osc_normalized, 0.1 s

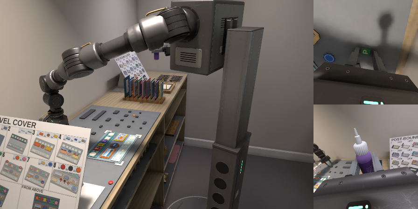R 556 -279 1214, 81 57 -14, 57 -82 0, 32. L 578 462 884, 0 0 -100, 100 1 0, 38. Base. Camera -383 982 1467, 54 -75 -38, -81 -59 0

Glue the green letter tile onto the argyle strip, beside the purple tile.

[0.000, 0.000, 0.000, 0.000, 0.000, 0.000, 1.00, 0.001, -0.002, -0.012, 0.000, 0.000, 0.000, 0.30, 0.000, 0.000, 0.000]
